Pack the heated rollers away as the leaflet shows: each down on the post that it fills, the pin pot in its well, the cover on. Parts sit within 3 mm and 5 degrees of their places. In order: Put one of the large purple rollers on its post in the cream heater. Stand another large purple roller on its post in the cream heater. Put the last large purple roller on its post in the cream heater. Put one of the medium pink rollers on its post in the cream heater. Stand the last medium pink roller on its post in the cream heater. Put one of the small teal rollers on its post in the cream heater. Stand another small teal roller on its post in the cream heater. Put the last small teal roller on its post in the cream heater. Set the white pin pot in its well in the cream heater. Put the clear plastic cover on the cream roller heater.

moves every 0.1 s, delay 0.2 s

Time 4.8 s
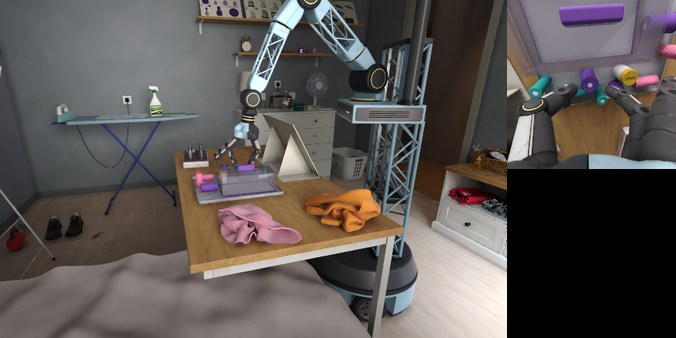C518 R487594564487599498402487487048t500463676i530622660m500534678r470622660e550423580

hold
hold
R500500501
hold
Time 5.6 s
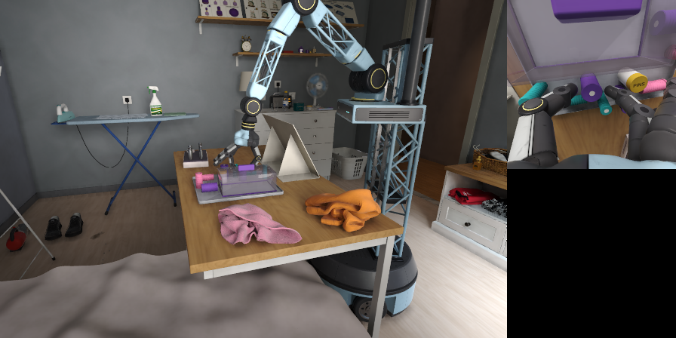C518 R487600564486599498402486487048t500463676i530625657m500534678r470625657e547428579

Rt500505500m500494500
Rt500501500m500498500
Rt500505498i500497502m500490496r500497502
Rt500510497i500493506m500483494r500493506
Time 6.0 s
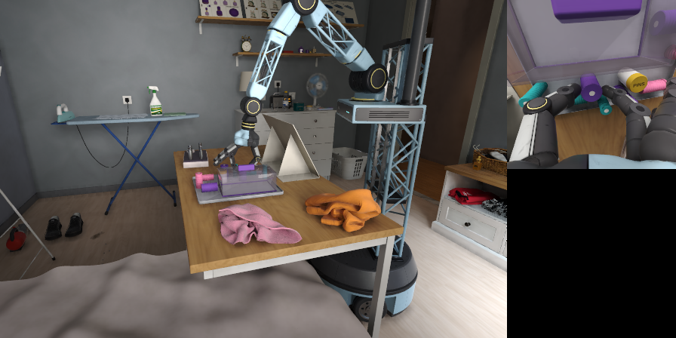C518 R487600564486599498402486487035t500469676i530625657m500528679r470625657e547428579

Rt500514495i500493506m500479492r500493506
R500496500i500492506r500492506
R500489500i500492506m500480493r500492506
R500478500i500492506r500492506
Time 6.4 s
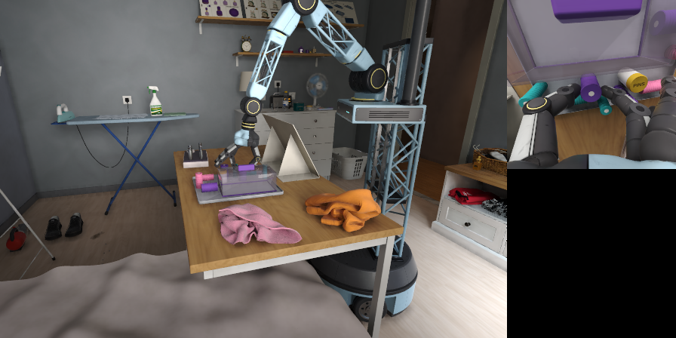C518 R487600564486599498402486487032t500470676i530618662m500525678r470618662e547428579

R500468501i500492505r500492505
R496459505i500492505r500492505
R491454512i500492505r500492505
R482456521i500492505r500492505
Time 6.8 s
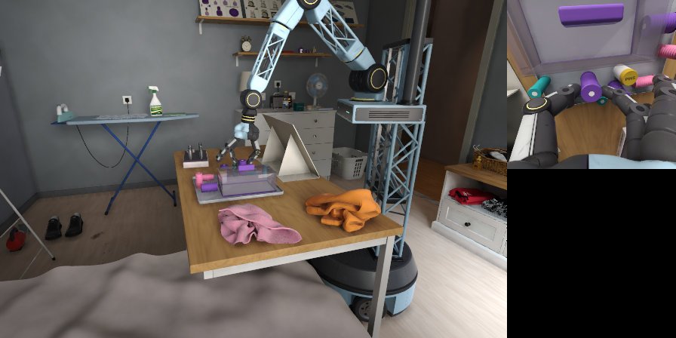C518 R487590565486599498402486487032t500470675i530608669m500526678r470608669e551422581

R474463530i500492504r500492504
R468472536
R465479540
R464485541i500497501r500497501
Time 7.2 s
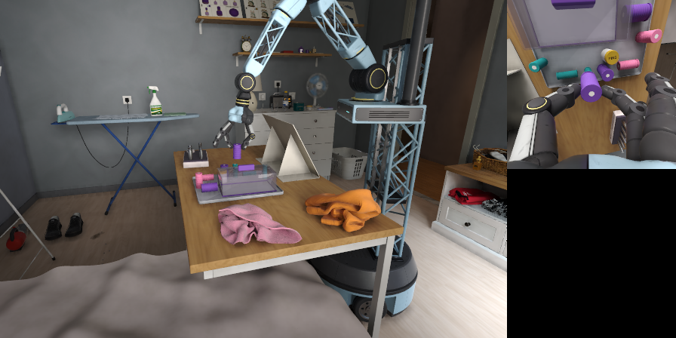C518 R479574574486599498402486487032t500470675i530598675m500526678r470598675e557413589

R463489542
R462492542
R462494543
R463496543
